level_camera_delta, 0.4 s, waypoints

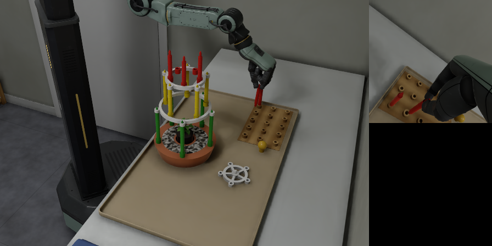R 273 764 1236, 0 100 0, 90 0 -43, 0, tips 19 45 149, 22 67 150, 8 54 76, -14 51 68. Base. Camera 907, 0 60 80, 100 0 0

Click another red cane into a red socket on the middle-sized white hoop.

R474394482499514499500t501508498i501492498m500500500r500499500 B500500500
